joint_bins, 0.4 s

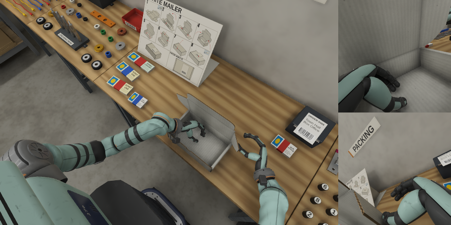R joints 30 38 -26 87 119 -32 26, 556 -116 978, 1 99 -14, 100 -1 -1, 35, tips 12 18 104, 18 65 105, 4 65 105. L joints 22 12 -21 100 45 -67 54, 501 29 868, 3 -57 -82, -99 8 -9, 23, tips 12 -21 105, 17 -57 105, 3 -57 105. Torso joints 283. Base. Camera 238 -137 1678, 29 38 -88, 69 -72 -8

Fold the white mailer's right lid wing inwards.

141 133 102 140 104 158 149 132 129 126 128 128 128 128 128 128 128 128 128 128 128 128 128 128 85 128 128 128 128 128 128 128 128 128 127 128 128 128
